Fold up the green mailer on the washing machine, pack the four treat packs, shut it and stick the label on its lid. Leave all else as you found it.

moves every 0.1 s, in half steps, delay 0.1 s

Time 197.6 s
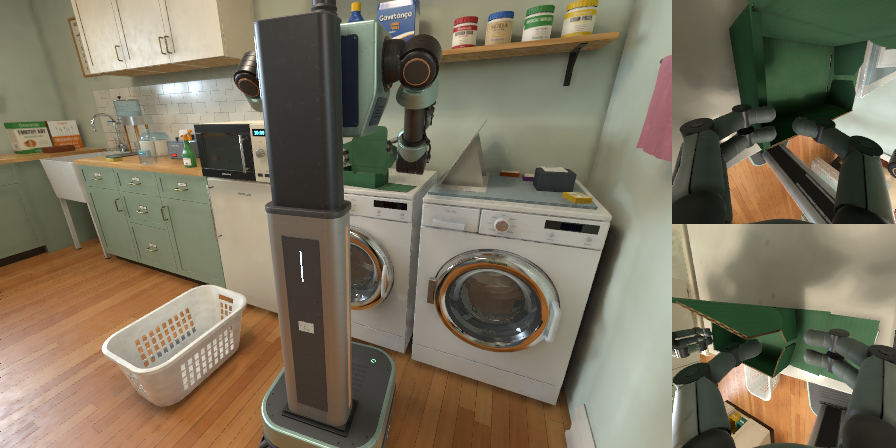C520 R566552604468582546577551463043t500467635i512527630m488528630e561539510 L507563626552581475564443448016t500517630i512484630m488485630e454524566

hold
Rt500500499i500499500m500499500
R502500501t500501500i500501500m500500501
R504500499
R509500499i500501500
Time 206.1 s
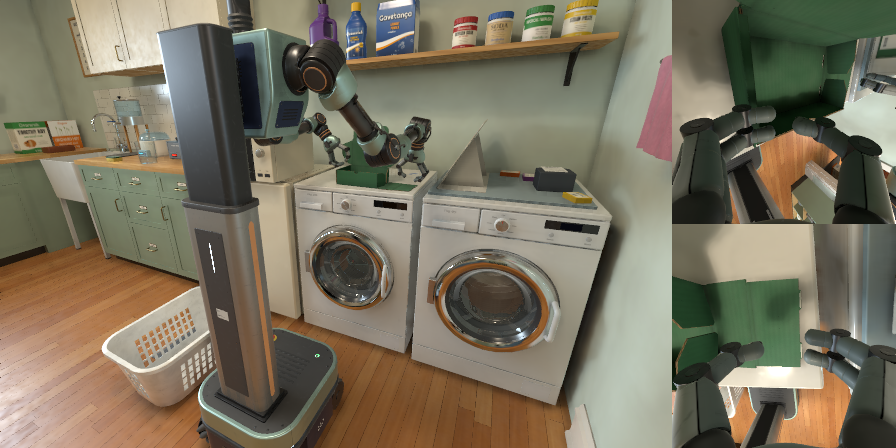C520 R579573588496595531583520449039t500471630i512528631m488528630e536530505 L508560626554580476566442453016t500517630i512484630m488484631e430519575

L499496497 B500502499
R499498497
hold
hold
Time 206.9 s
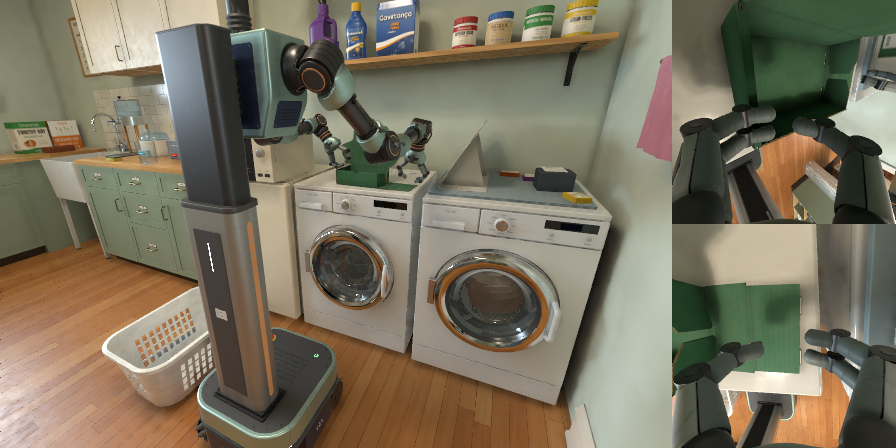C520 R580575590495595531586520452039t500471630i512528631m488528630e536528508 L509562625554581476566442453016t500517630i512484630m488484630e430519575

R496528501500500500500 L499518496
R496528501 L500520494i500500501m500495504
R495516503 L500520494i500499502m500494505
R492506506 Lm500492506
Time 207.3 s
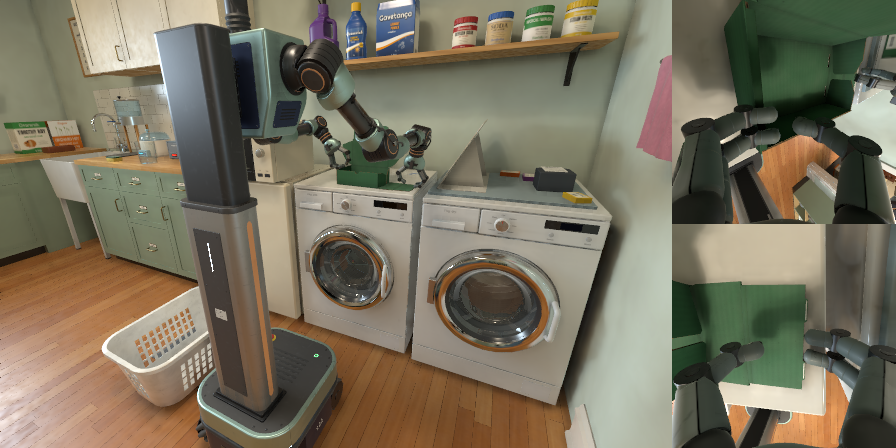C520 R580581591494595531586520453039t500471630i512528631m488528630e535527510 L509564626554581477566442452012t500517630i512486629m488489627e430518575

R489500507 Li500496503m500490507
R489500507 Lm500488508
R487500508 Li500495504m500487509
R487500508m500496500 L503518492m500486509
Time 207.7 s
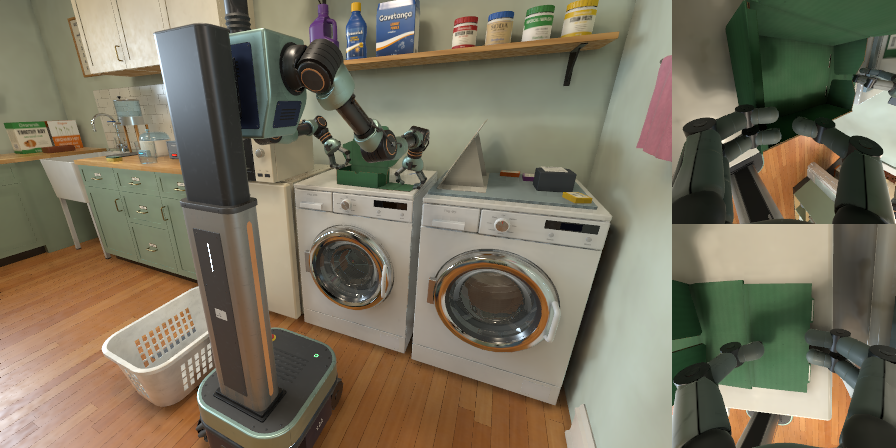C520 R578582592495595531586520453041t500471630i512528631m488531631e534528510 L509564626554581477566443452012t500517630i512486629m488490627e430518575

R487490506501498503500m500494500 Li500495504m500485509
R490480505503498505500m500491499 Li500495503m500485508
R492472506504498508500m500489498 Lm500484508
R489470507504498508500m500487497 Lm500483508
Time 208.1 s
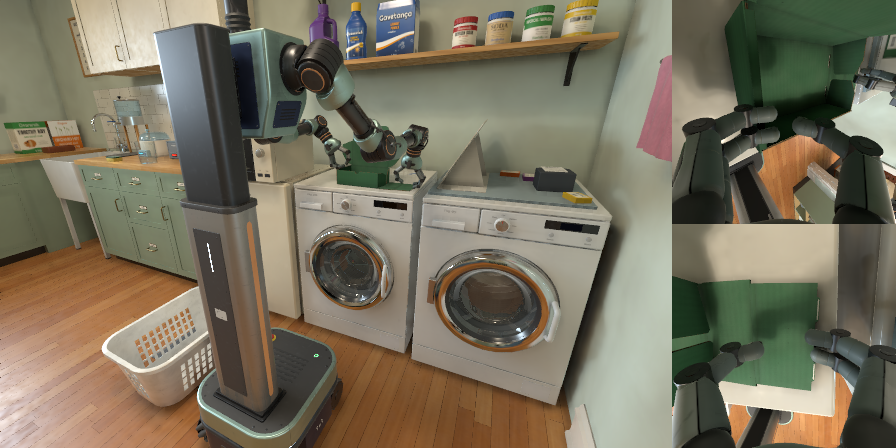C520 R577580593494595532586521454043t500471630i512528631m488535633e534528510 L509563626554581477566443452013t500517630i512485631m488488629e430518575

R486472510504498508500m500486496 Lm500483508
R484474511504498508500m500484496 Li500496502m500482508
R481474513504498508500m500483495 L500524494497500497500m500482509
R478476516506498508500m500482495 Lm500482509
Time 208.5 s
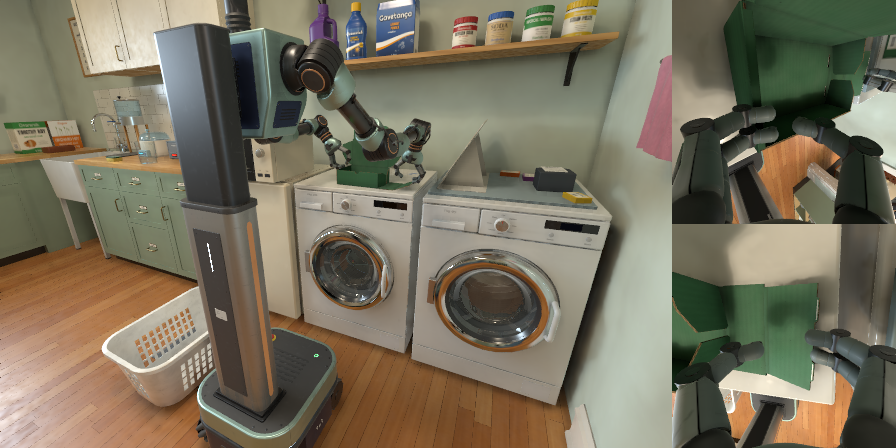C520 R576573593489594534586526456043t500471630i512528631m488535632e535527510 L509563625554581478567443452015t500517630i512484631m488487629e430518575

R473480516505500510500m500483495 L499524496m500481509
R472486516505500510500m500484496
R472492516503498509500 Li500498501m500481509
R472492514503498509500m500495501 Lm500480509
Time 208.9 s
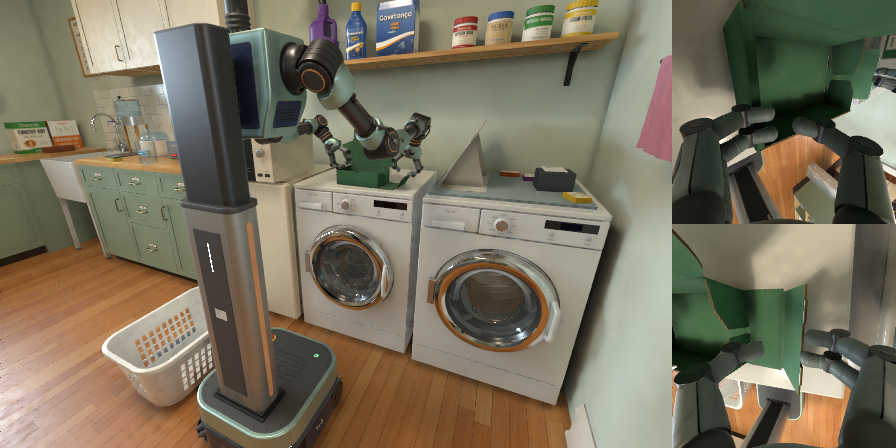C520 R573568596485592537585531458036t500471630i512528631m488521626e536526511 L509563625554581478567443452016t500517630i512483631m488486630e430518575

R474490515504498508500m500500503
R479492512504498508500m500504504 Li500498501m500479509
R499496497501500503500i500498500m500507504 Li500499501
R520502479497502495500m500509504 Lm500478509
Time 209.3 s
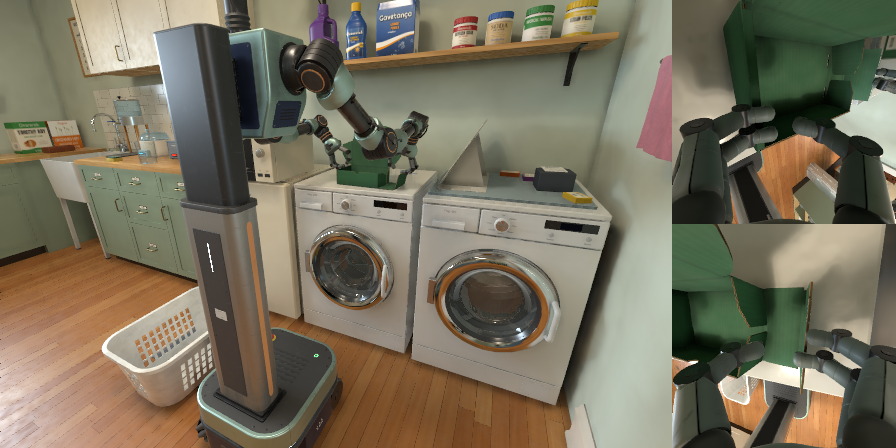C520 R568565598479590539584537460034t500472630i512530631m488517627e535526512 L509563625554581478567443452015t500517630i512483631m488486630e430518575

R532506468496504492500i500497499m500509504
R534506469494504492500m500509503 Li500499500
R530514474494502492500m500504500 Lm500477509
R528524480494502492500
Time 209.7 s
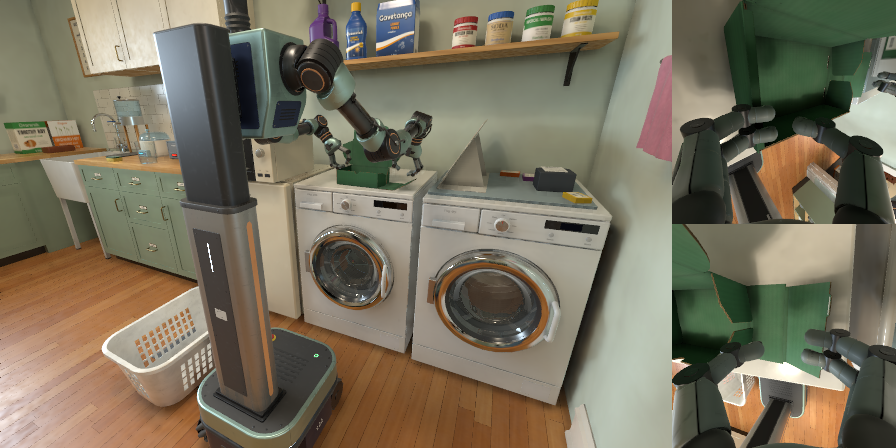C520 R573566592484592537585532457038t500471630i512528631m488526632e537527508 L509563625554581478567443452015t500517630i512483631m488486630e430518575

R524532485496502492500 Lm500476510
R520534490496502494500 Li500501500
R513524494497500497500 Lm500475510
hold
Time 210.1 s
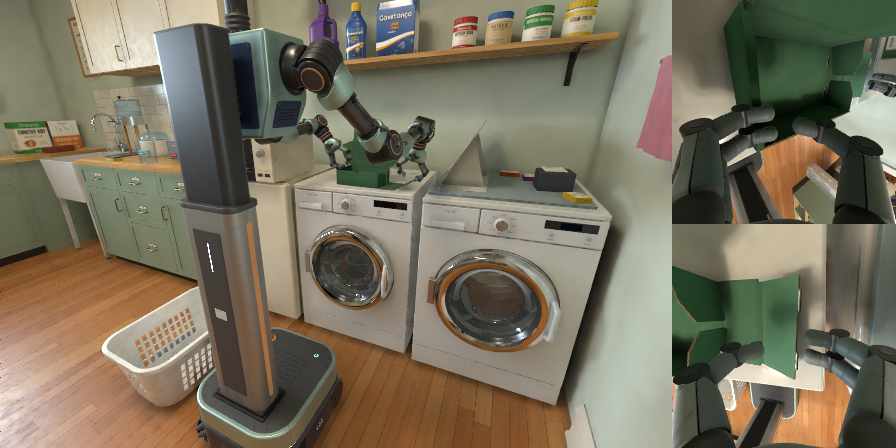C520 R579573588489594534586526455039t500471630i512527630m488528631e538528506 L509563625554581478567443452016t500517630i512483631m488486630e430518575

Lm500475509
hold
Lm500474509
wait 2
R499500504
Lm500474509
Lm500473509
hold
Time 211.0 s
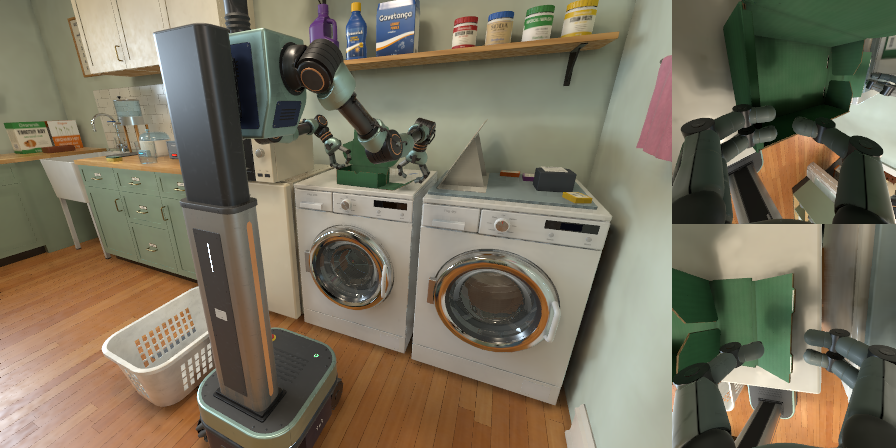C520 R579574588490594533586525455039t500471630i512527630m488528631e538528506 L509563625554581478567443452015t500517630i512484631m488486630e430517575

hold
R497514503495502503500
R497528503488502504500 Lm500473509
R496534505486500504500
R494530506488500504500 Lm500473509
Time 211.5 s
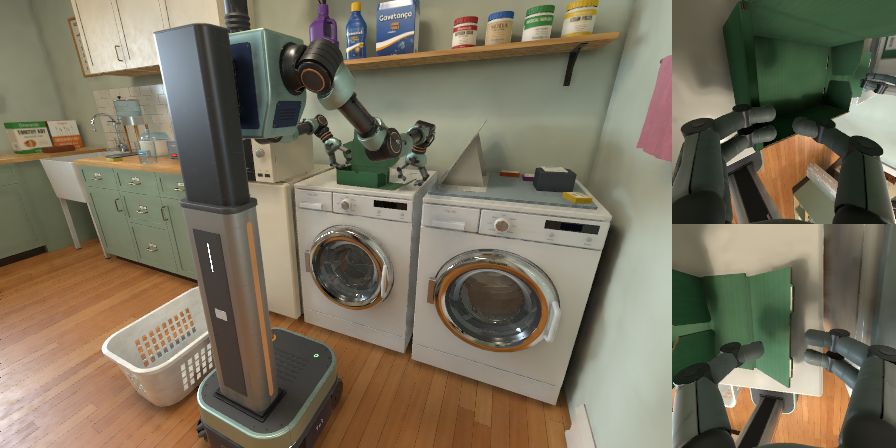C520 R579577588488595528585525453039t500471630i512527630m488528631e537527508 L509563625554581478567443452016t500517630i512484631m488485631e430517575

R484518509
R474506515
R469500517502500501500
R471496518505500504500
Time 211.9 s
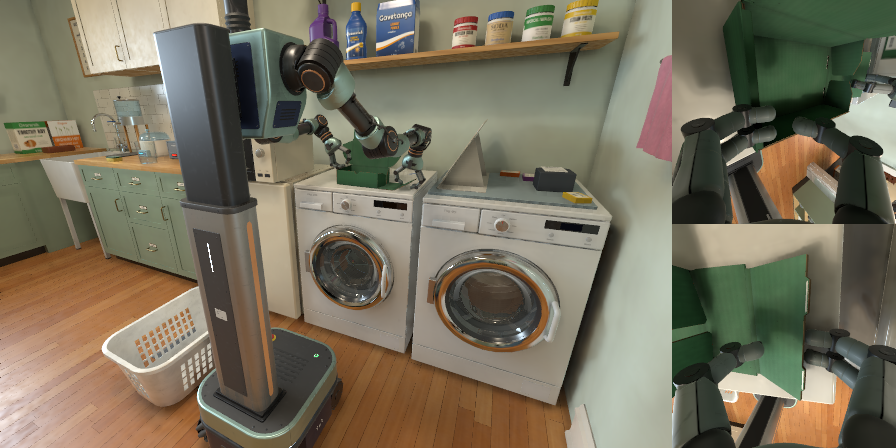C520 R575581590486596525584524452039t500471630i512527630m488528631e535525512 L509563625554581478567443452016t500517630i512484631m488485631e430518575

R472496516505498510500
R475494517507498517500t500497500i500503500m500503500 Lm500472509
R484496511509496518500
R492498506508496515500t500497500i500504500m500503500
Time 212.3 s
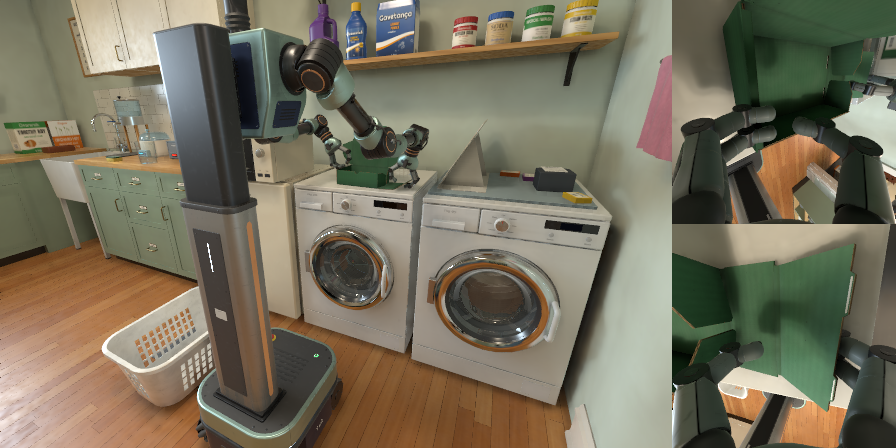C520 R569579593478593530582534455041t500470630i512529630m488529631e534526513 L509563625554581478567443452016t500517630i512484631m488485631e430517575

R494486504507498511500t500497501i500504501m500503501
R491468508505500510500i500503502
R487458508505498510500t500497502i500504504m500504503
R484450511507498511500t500497503i500504506m500504505
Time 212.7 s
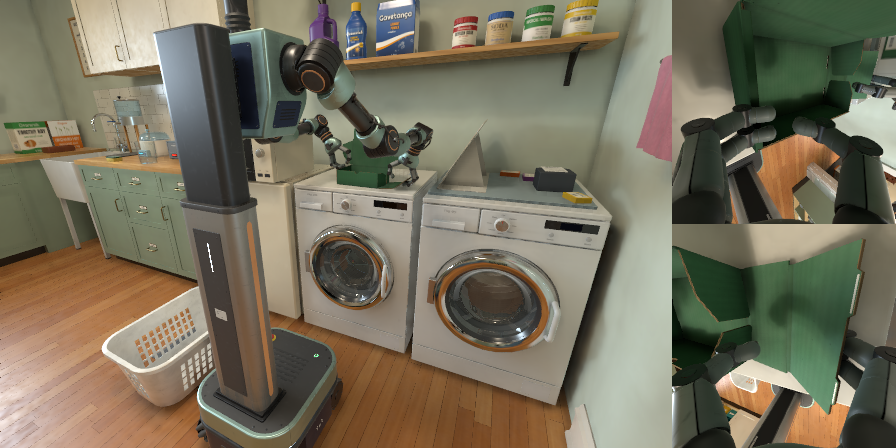C520 R567575594469589533580543458049t500467631i512534632m488532632e536525512 L510563625554581478567443452016t500517630i512484631m488485631e430517575

R481450513507498511500t500497503i500503505
R479450514505498510500t500497504i500502505m500503504
R477452518505498510500t500498502 Lm500474509
R474454521507498511500t500499501
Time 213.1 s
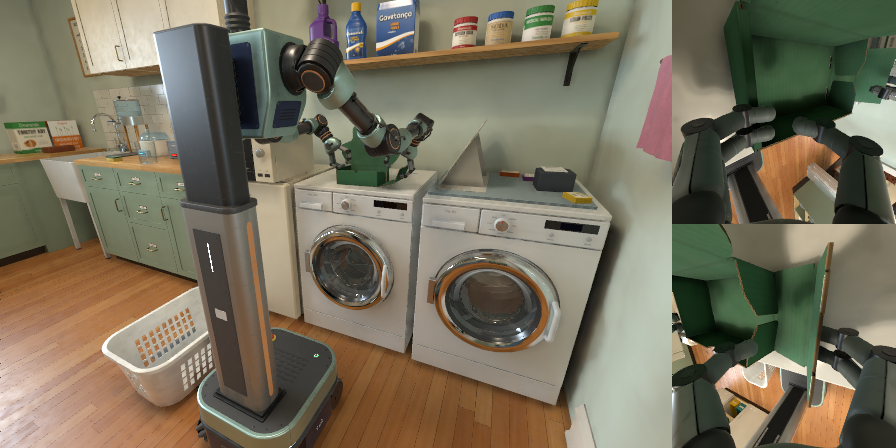C520 R563564596462585537577551461059t500463635i512540639m488539637e537524512 L509562625554581478567443452017t500517630i512484631m488483631e430517575

R468460525507498511500i500498501m500498501
R466464527506498513500t500499500i500497499m500497500 Lm500476509
R463470530508498513500i500496499m500496500
R460474531508498513500t500500499i500498500m500497500 Lm500477509
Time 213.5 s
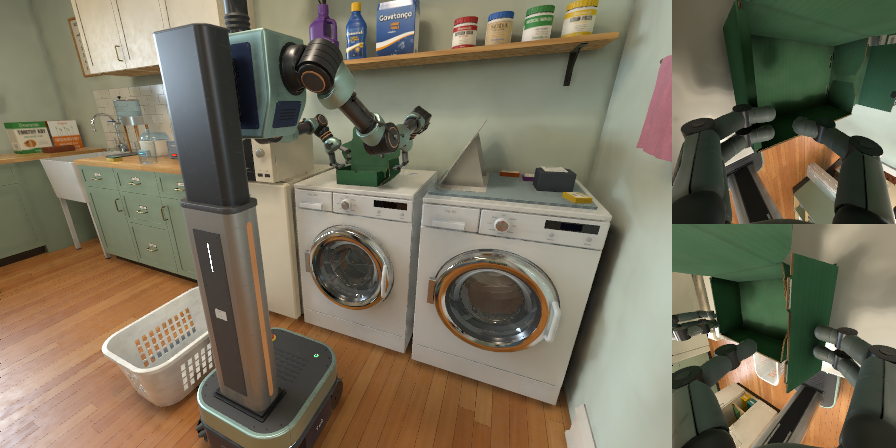C520 R556555601455579541573559465059t500462636i512539639m488539638e537523514 L509562625554581478567443452017t500517630i512484631m488483631e431517575

R457482534508496515500t500503501i500497501m500496500
R457488534509498516500t500505500i500497500m500495499
R466498527511498510500i500497500
R475506519511498504500t500504499i500497499m500496499 Lm500476509
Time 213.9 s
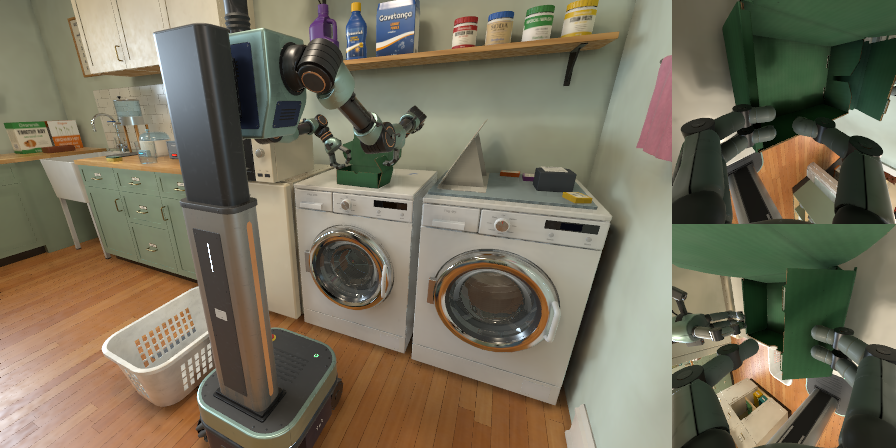C520 R547551608446571545566569471053t500465636i512536639m488536638e534522517 L509563625554581478567443452016t500517630i512484631m488485631e431517575

R483512513513494498500t500503499m500497499
R484516511515488494500t500503499i500497499m500497500
R487518508517480487500t500503499i500497499m500498500
R490518505520472479500t500502499i500498499m500499500
